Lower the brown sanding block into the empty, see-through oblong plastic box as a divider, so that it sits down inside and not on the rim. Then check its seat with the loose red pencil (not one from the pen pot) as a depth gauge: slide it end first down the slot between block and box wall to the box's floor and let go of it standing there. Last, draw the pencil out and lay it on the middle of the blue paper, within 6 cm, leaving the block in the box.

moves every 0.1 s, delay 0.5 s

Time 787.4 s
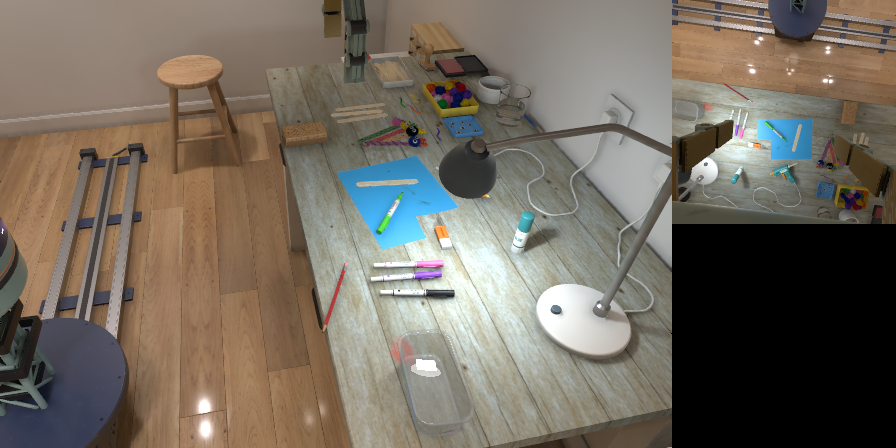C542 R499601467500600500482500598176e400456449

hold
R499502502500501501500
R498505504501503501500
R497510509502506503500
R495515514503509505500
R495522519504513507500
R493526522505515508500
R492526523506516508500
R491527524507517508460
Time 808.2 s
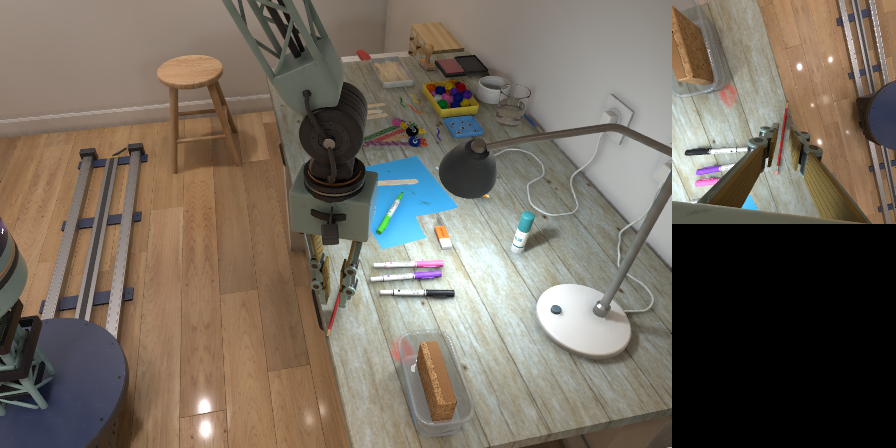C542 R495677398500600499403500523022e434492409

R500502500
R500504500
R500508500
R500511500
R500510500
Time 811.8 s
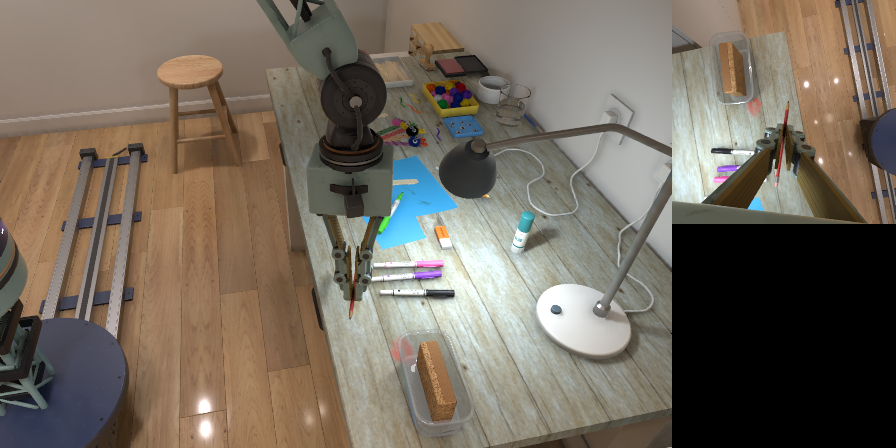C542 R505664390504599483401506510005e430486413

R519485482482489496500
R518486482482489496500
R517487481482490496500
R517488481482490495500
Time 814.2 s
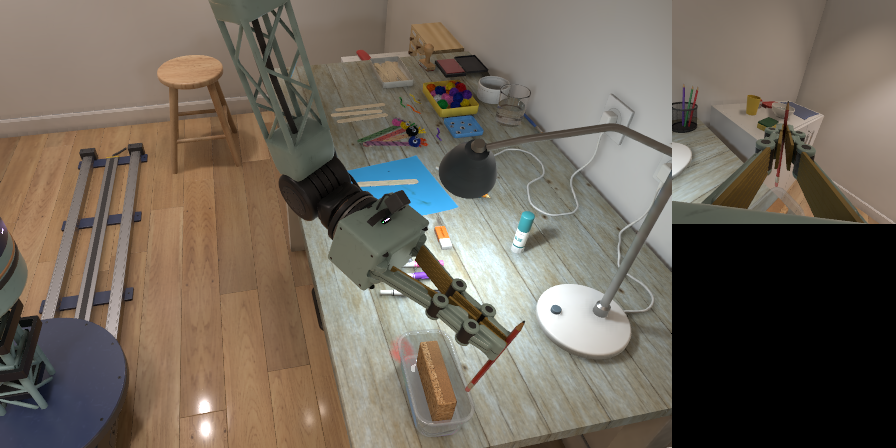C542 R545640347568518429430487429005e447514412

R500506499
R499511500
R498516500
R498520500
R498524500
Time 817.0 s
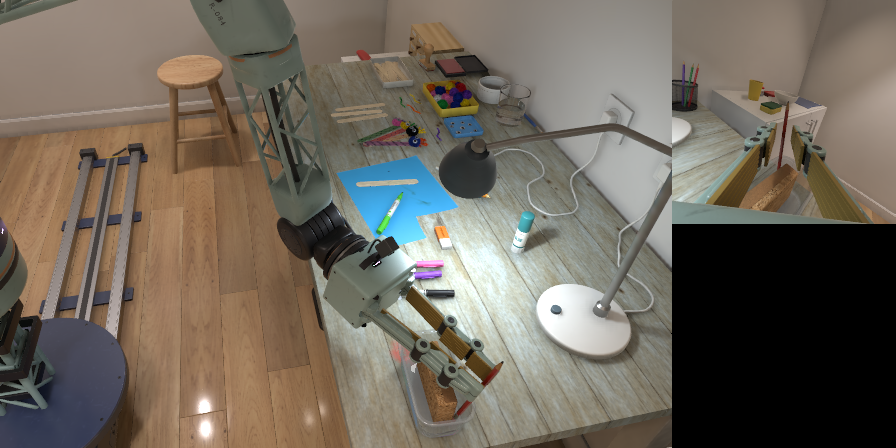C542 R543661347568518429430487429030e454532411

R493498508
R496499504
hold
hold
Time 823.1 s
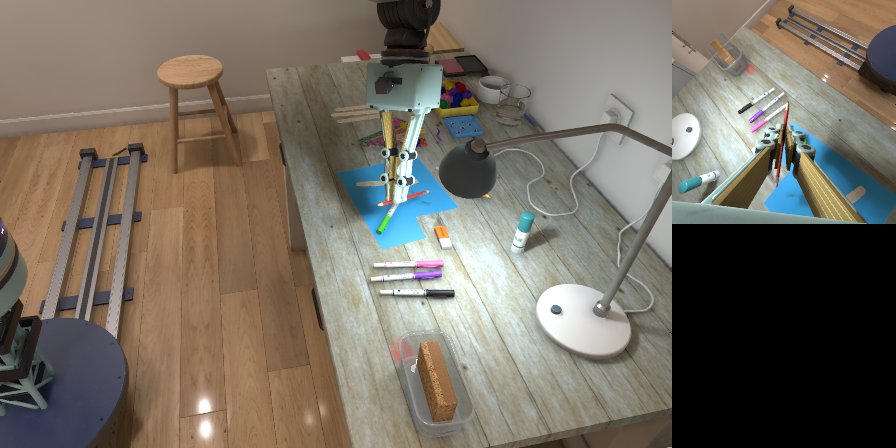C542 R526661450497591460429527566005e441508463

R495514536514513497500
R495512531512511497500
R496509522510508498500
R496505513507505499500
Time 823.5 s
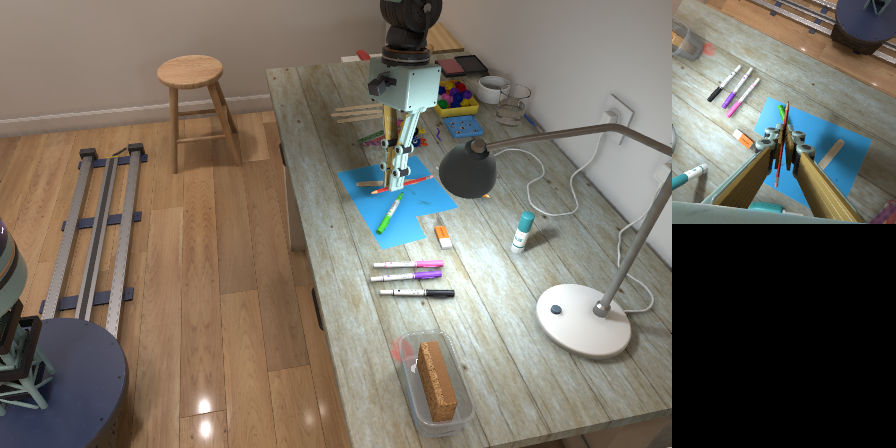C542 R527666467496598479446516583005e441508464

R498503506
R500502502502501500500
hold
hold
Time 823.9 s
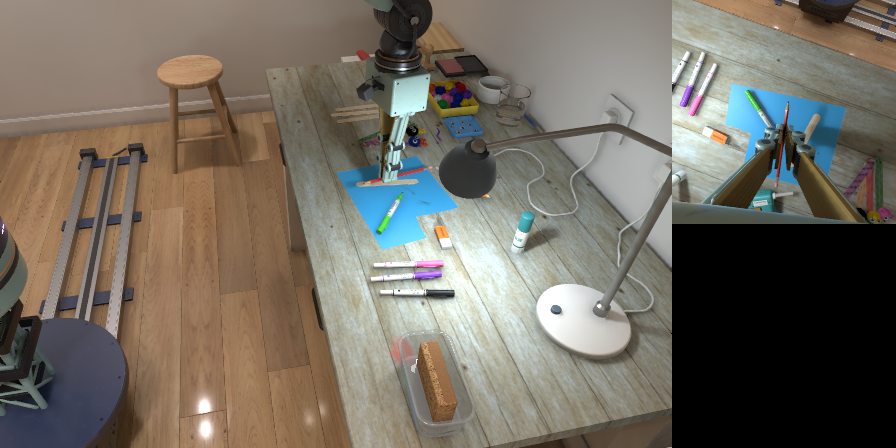C542 R525672481499600495462504592005e441508464

R499503501
R499507501
R499514500
R500520500
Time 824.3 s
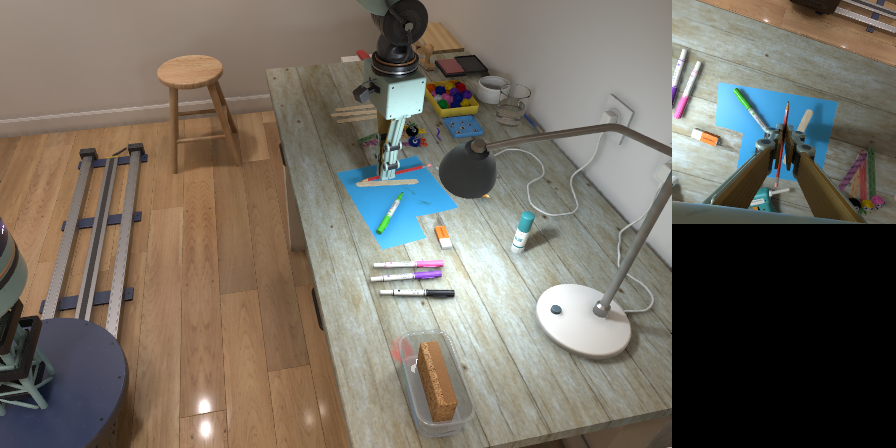C542 R525673483500600500465500594005e441507464

R500523500
R500521500
R500515500
R500510500
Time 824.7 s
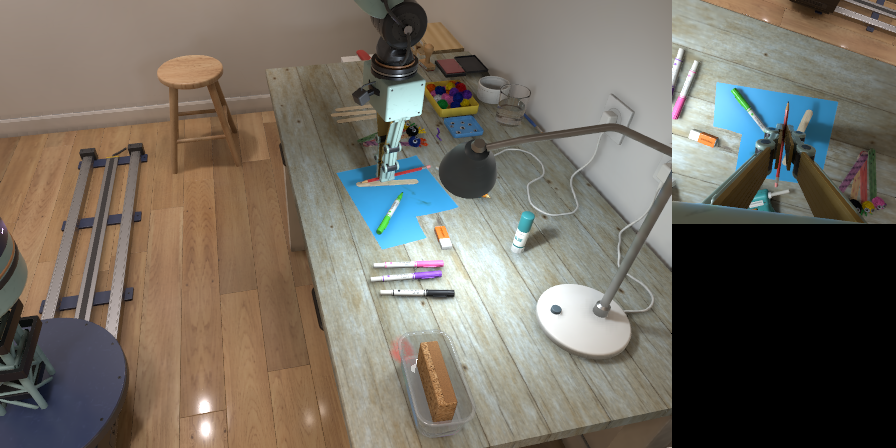C542 R525675483500600500465500594005e441508464

hold
R500500500
hold
hold
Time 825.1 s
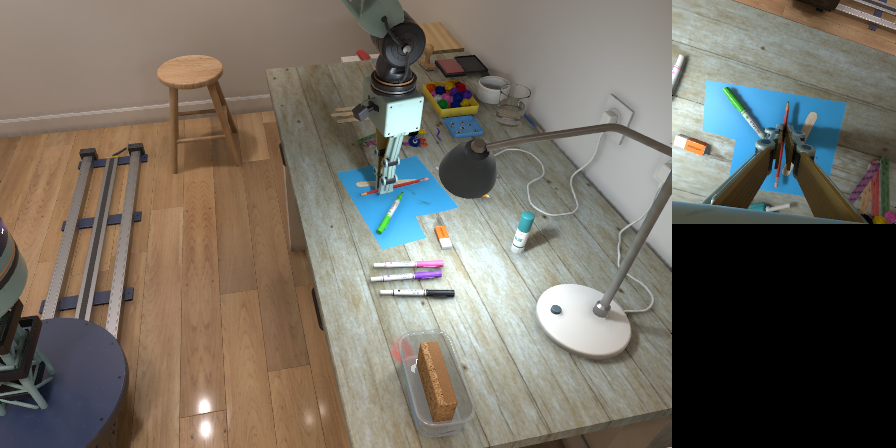C542 R525683483500600500465500594005e444514464

R500500500500500500511
hold
hold
hold
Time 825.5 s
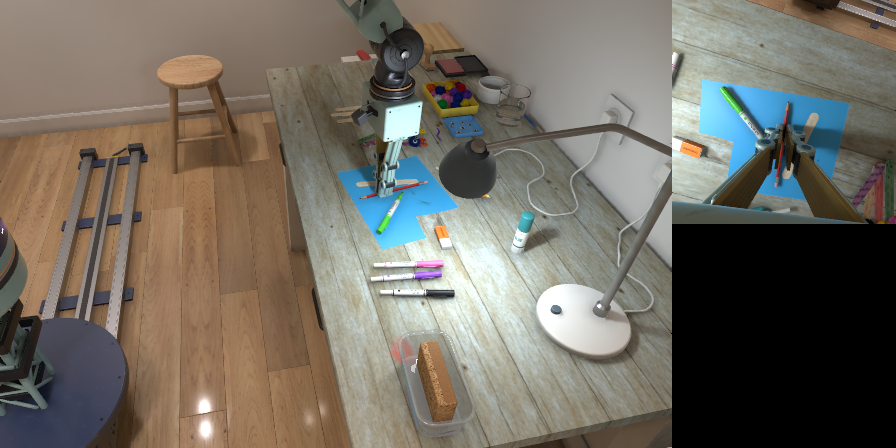C542 R524685483500600500465500594005e445515464

R500499500
R500495500
R500488500
R500477500
R500467500500500500540
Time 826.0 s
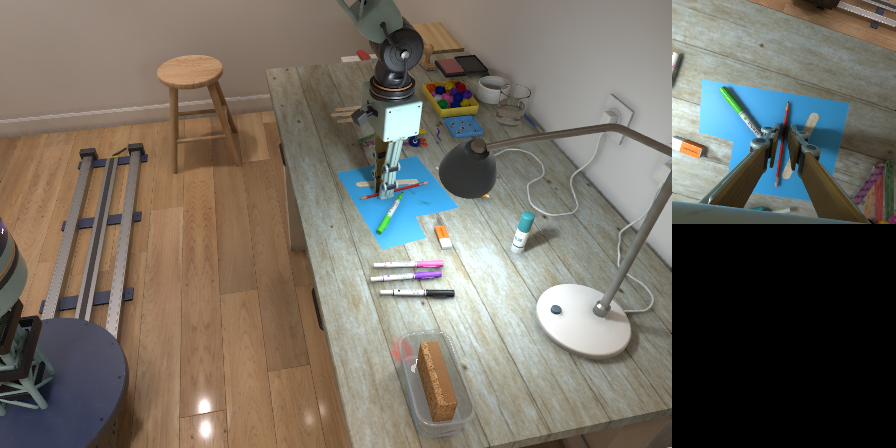C542 R524685483500600500465500594017e445515464

R499457500500500501540
R499451500500500501540
R500454500500500501540
R500461500499500501540
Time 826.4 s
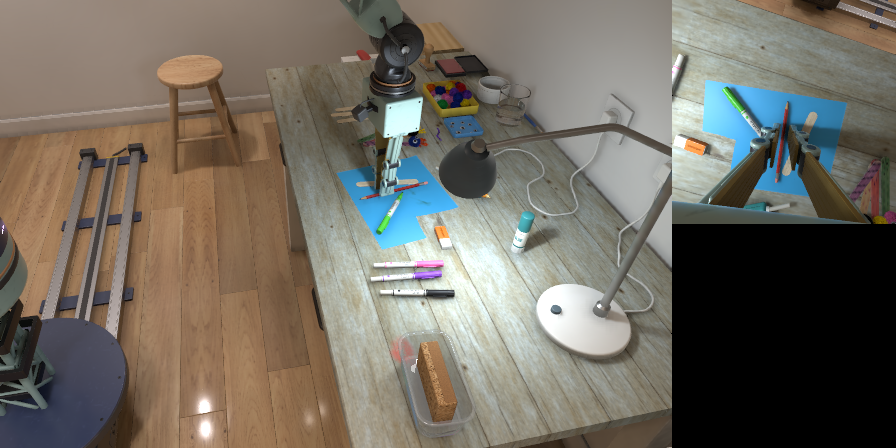C542 R525682483500600500465500594017e444514464

R500474500499500501534
R500484501
R500494500
hold
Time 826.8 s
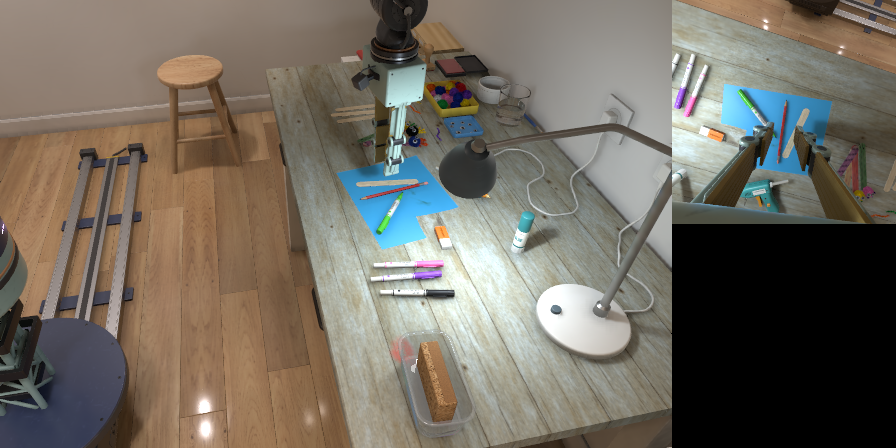C542 R524663483501600500465500594048e438502463

hold
hold
hold
hold
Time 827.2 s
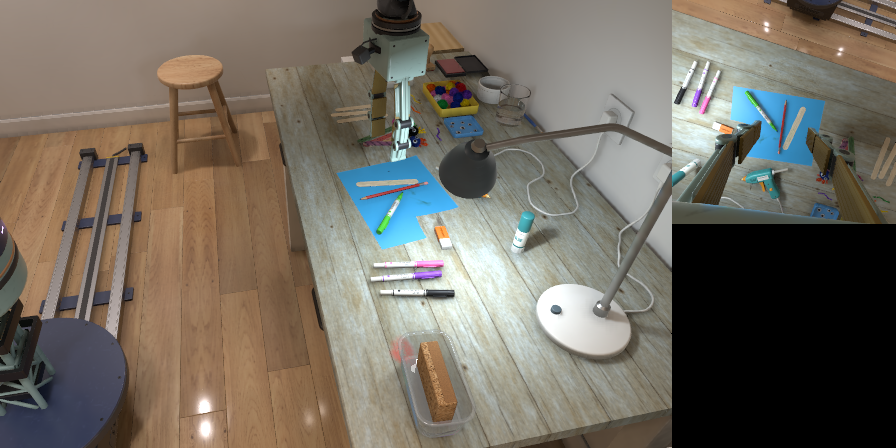C542 R524653483501600500465501594089e434495462

hold
hold
hold
hold
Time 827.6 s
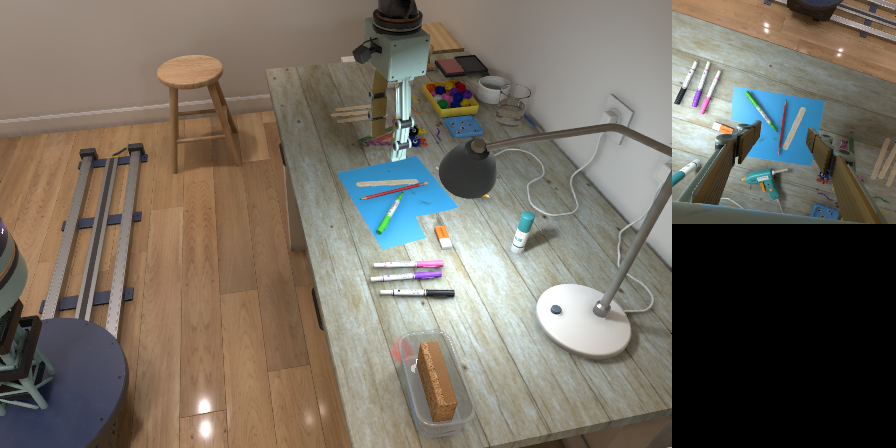C542 R524653483500600500465500594089e434495462

hold
hold
hold
hold
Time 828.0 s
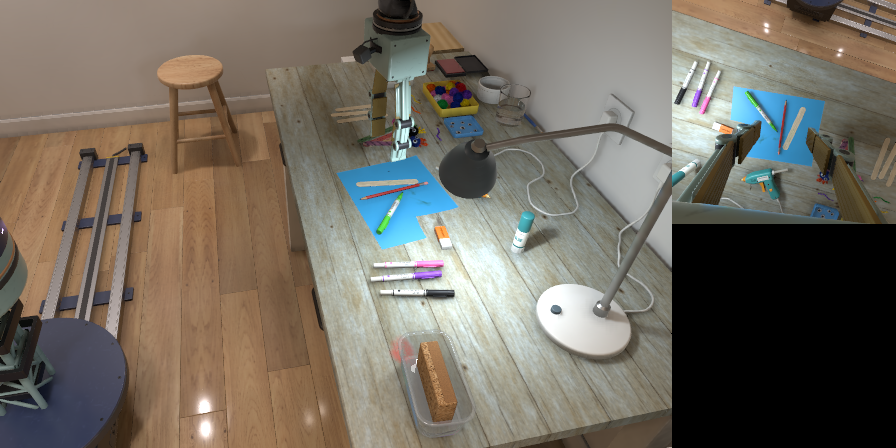C542 R524653483500600500465500594089e434495462

done
